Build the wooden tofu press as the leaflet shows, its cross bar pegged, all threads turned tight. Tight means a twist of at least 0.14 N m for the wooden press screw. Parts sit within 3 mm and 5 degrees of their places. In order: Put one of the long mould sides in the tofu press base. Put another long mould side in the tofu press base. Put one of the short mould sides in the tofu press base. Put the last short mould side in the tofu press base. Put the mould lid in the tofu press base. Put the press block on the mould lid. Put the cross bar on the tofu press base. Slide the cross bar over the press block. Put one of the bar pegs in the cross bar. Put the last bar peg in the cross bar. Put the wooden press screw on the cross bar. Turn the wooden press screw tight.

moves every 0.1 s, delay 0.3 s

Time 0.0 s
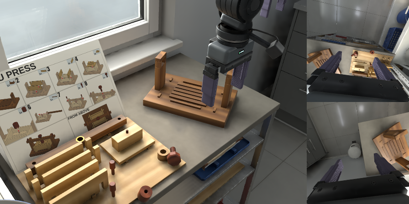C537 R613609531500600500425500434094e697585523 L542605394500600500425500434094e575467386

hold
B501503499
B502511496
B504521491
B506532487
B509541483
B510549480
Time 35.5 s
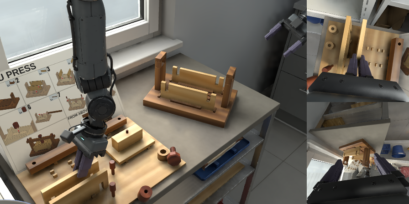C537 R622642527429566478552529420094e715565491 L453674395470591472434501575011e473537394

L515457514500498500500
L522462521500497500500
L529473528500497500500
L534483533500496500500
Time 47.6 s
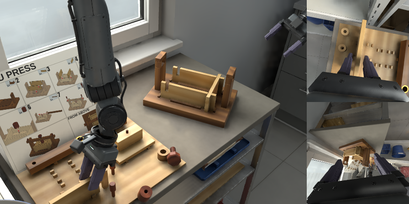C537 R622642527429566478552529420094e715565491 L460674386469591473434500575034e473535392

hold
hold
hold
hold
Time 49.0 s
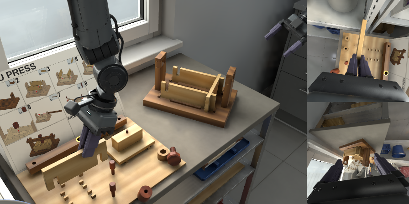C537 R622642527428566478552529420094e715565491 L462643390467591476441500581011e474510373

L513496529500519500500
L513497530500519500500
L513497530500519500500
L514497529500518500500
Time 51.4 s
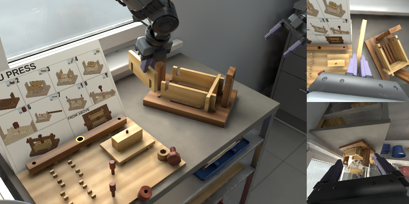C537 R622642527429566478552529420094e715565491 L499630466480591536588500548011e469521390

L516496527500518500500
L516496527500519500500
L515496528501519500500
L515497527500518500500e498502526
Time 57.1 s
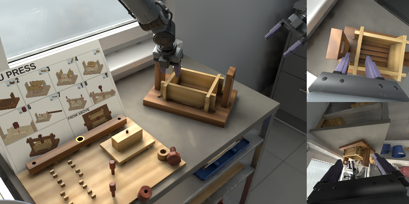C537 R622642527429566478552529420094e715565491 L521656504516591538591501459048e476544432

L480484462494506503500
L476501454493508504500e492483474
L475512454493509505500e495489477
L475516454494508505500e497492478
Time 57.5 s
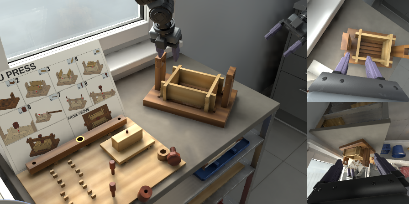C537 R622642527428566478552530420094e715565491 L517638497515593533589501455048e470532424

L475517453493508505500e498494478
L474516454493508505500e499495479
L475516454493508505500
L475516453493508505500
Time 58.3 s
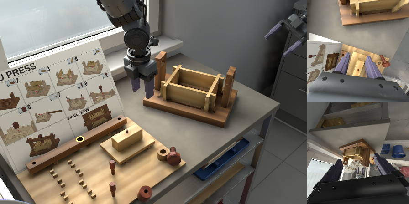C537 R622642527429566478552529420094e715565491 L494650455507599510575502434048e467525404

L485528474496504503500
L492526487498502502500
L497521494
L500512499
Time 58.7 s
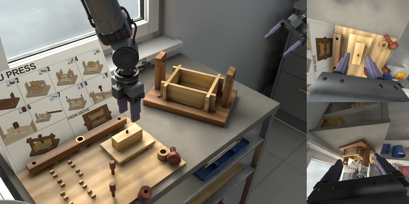C537 R622642527429566478552529420094e715565491 L485659438501600501567500426048e468525399

hold
hold
hold
hold
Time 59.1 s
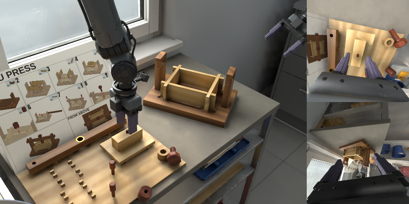C537 R622642527429566478552529420094e715565491 L483667435500600500567500425048e469530403

L500506501500501500506
L500513501
L501518501e503512514
L500520500
L500518500
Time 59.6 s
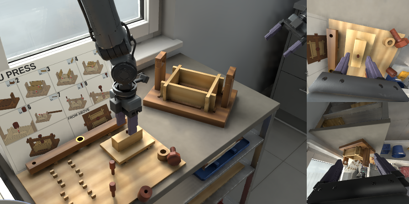C537 R622642527429566478552529420094e715565491 L483670436500600500566500425048e469532404

L500514499
L500508500
hold
hold
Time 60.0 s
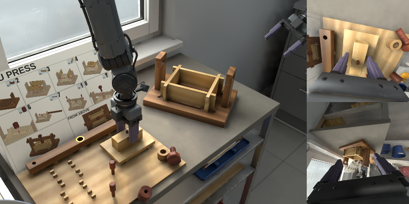C537 R622642527429566478552529420094e715565491 L483677436500600500566500425054e471537409

hold
L500500500500500500460
L500500500500500500460
L500500500500500500460
L500500500500500500460
L500500500500500500464
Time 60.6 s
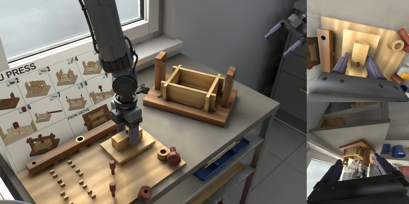C537 R622642527429566478552529420094e715565491 L483678436500600500566500425054e471538410

hold
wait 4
L500490500
L500479501500499501500
L501470503500497501500
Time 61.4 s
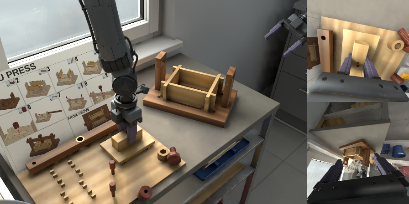C537 R622642527429566478552529420094e715565491 L483678436500600500566500425035e471538410

L505465506500495500500
L510468512500490499500
L515476518500485499500
L519485521500483500500
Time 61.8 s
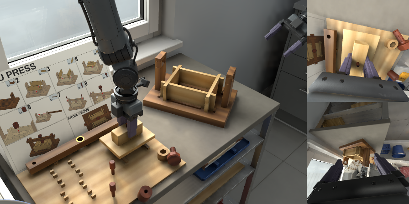C537 R622642527428566478552529420094e715565491 L484670436499600500568500426035e469533405

L519491521500482500500
L519494522500481500500
L519494522500481500500
L520494522500482500500e501506519
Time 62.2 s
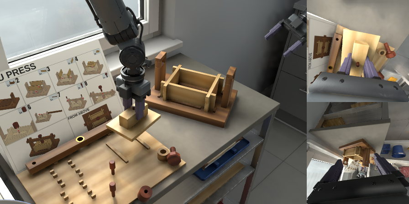C537 R622642527429566478552529420094e715565491 L490659443500600500581500442035e468528404

L520494521500482500500
L519494521500481500500
L519494521500481500500
L519493522500482500500
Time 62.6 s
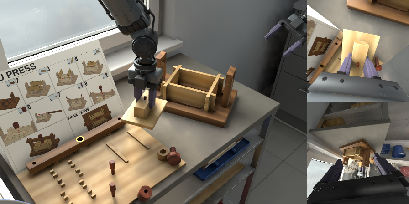C537 R622642527429566478552529420094e715565491 L500656454500600500596500471035e469532413

L519493522500482500500
L519494521500481500500
L519494521500481500500
L519494522500482500500
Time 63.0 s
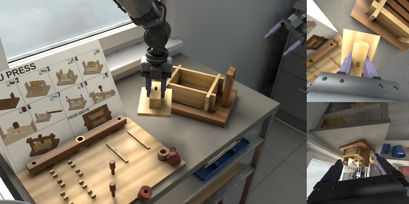C537 R622642527429566478552529420094e715565491 L508653464500600500600500500035e471536421

L519494522500482500500
L519494521500481500500
L519494521500481500500e509506523
L519493522500481500500
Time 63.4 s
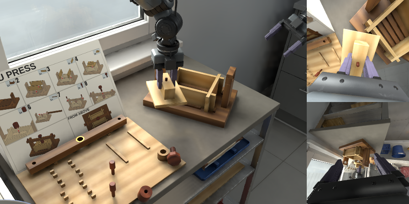C537 R622642527429566478552529420094e715565491 L516651472500600500597500525035e473539427

L518493522500481500500
L519494521500482500500
L519494521500482500500
L519493522500481500500
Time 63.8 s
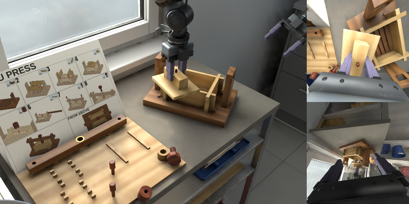C537 R622642527429566478552529420094e715565491 L524648482500600500585500552035e477543437

L519494521500481500500
L519494521500482500500
L518497521500482500500
L515509517500485500500
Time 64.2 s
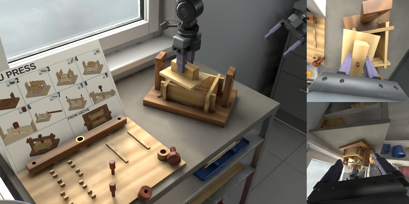C537 R622642527429566478552529420094e715565491 L533646491500600500567500574035e483546446

L511520512500490500500
L506522506500495500500
L501519502
L499511500
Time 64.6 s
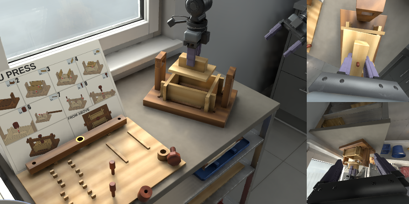C537 R622642527429566478552529420094e715565491 L541647501500600500543500590035e492552455

hold
hold
hold
hold
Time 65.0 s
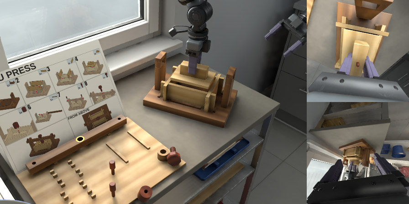C537 R622642527429566478552529420094e715565491 L542654502500600500541500591035e494554455

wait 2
L500502500
L500505500
L501506500501500501500
L501506500
L500506500
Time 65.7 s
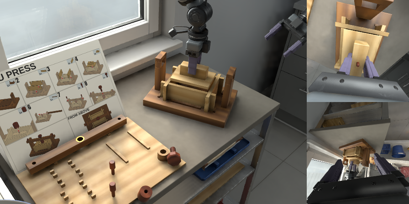C537 R622642527429566478552529420094e715565491 L542655502500600500541500591035e494554455

L500505501
L500503501
L500500500
hold
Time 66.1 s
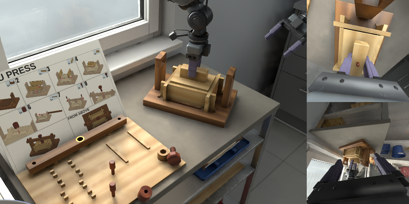C537 R622642527429566478552529420094e715565491 L542658502499600501541500591035e495555454

hold
L500505501
L500511500
L500515499
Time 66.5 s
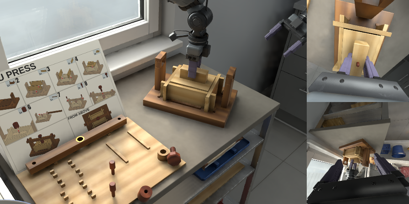C537 R622642527429566478552529420094e715565491 L542658502499600501541500591035e495556454

L500517500
L500518500
L500517500
L500515500
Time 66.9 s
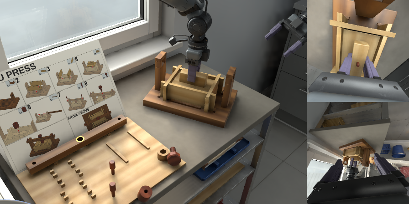C537 R622642527429566478552529420094e715565491 L542664502499600501541500591035e497557454

L500511500
L500506501
hold
hold
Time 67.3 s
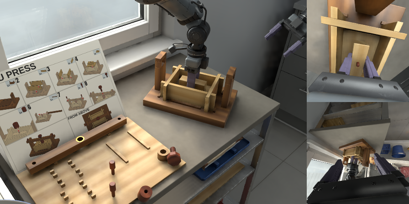C537 R622642527429566478552529420094e715565491 L542671502499600501541500591035e500560455

hold
L500500500500499500513
hold
hold
hold
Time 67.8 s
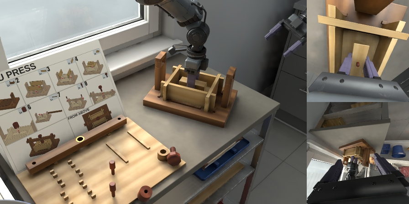C537 R622642527429566478552529420094e715565491 L542672502500600500540500591035e501561455

hold
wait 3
L500490500
L499479498e489490500
L496468493501501501500e481485496
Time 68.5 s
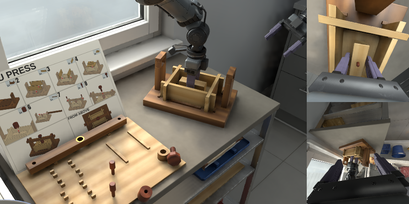C537 R622642527429566478552529420094e715565491 L542672502500600500540500592048e501561455

L493462484
L489469471501501502500
L484481460502502503500
L483494453502502503500
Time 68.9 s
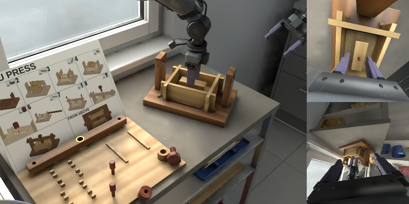C537 R622642527428566478552530420094e715565491 L541661500499600502541499591048e493555452

L482502452502502503500
L482505452502502502500
L482506452502502502500
L482506452503502503500
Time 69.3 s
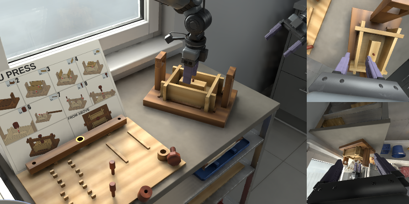C537 R622642527428566478552529420094e715565491 L534654482495600505543498590048e482551436

L482505452503502503500e486484458
L481505452502502503500e488482460
L481505453503502503500e491481460
L482506452503502503500
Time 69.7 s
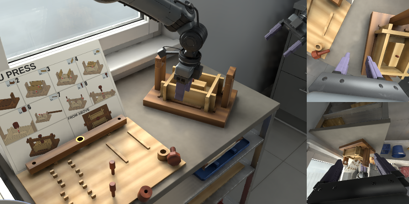C537 R622642527429566478552529420094e715565491 L526657460491599509546496589048e475546417

L482506453503502503500
L482505454503502503500
L482505453503502503500e503488462
L482505453504502503500e506491463
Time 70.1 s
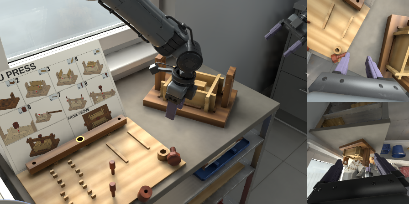C537 R622642527429566478552529420094e715565491 L518659439486598513549496587048e472538400

L481505452504502503500e506492472
L481505454503502503500e505493478
L482505454503502503500e506496481
L482506453503502503500e506499485
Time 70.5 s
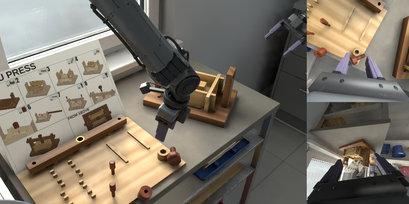C537 R622642527429566478552529420094e715565491 L511661420483597517551494586048e474534388

L483508455503501503500e507503487
L486515463503501503500
L490522472
L495523486
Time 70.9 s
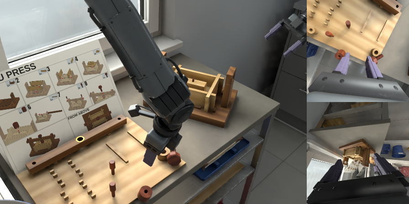C537 R622642527429566478552529420094e715565491 L502664397479595522555493583048e477533378

L498520495500500501500
L500512499
hold
hold
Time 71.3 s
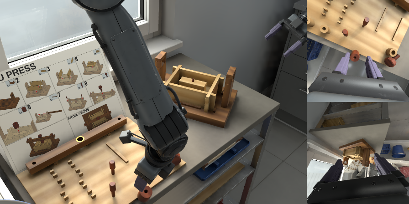C537 R622642527429566478552529420094e715565491 L498673386477594524556492583048e480541379

hold
hold
L498506500
L497513500500501499500
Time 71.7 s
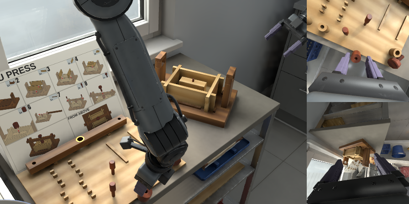C537 R622642527429566478552529420094e715565491 L498675386477594524556492583048e481542379

L499518500
L500520500500500500500
L501518500
L501514500
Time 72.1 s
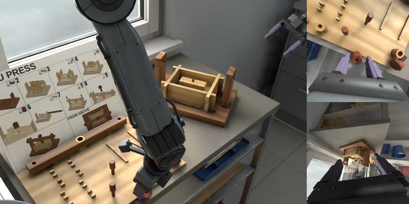C537 R622642527429566478552529420094e715565491 L497680386478594525556492582048e482546380

L500507500
L500502500
hold
hold
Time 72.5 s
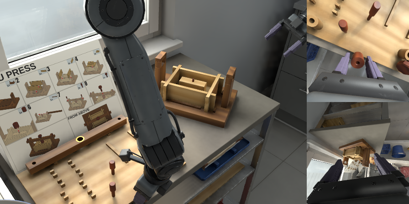C537 R622642527429566478552529420094e715565491 L498686387477594525556492582048e485551381

L500500500500500500460
L500500500500500500460
L500500500500500500460
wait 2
L500500500500500500461
hold
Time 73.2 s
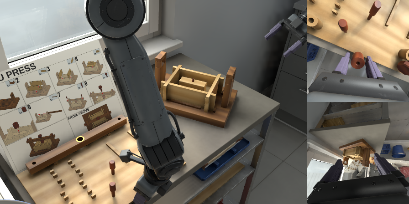C537 R622642527429566478552529420094e715565491 L498686386477594525556492582046e485551381

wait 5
L500490500
L501480502
L503473510499500499500
L507471521
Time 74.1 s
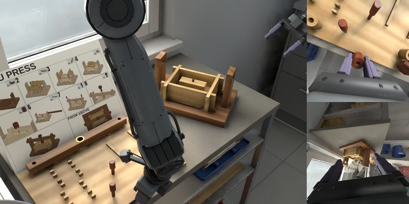C537 R622642527429566478552529420094e715565491 L498686387477594525556492582035e484550381

L512477533498501498500
L517485542497501498500
L518489547497501497500
L518489547497501497500
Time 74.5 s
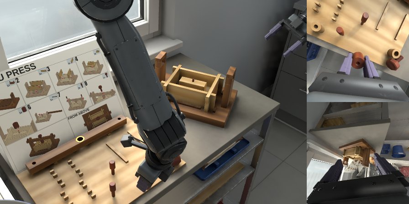C537 R622642527428566478552529420094e715565491 L499675391478595523556492582035e480542380

L518488547497501497500e494500515
L519489547497501497500
L518489548497501497500
L519489547497502497500
